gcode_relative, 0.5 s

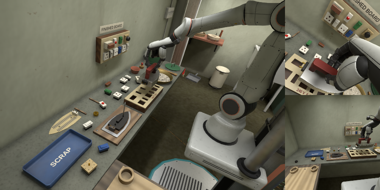R 524 -170 224, 0 1 -100, 100 -3 0, 22, tips 21 47 176, 33 90 178, 8 90 177, -15 61 80, -31 59 72. Camera 256 733 642, 26 -79 -56, -89 -41 17

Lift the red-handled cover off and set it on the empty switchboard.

G91 G1 X-0.2 Y-63.3 Z-61.9 A0.0 B-0.3 C-0.4 S6.9
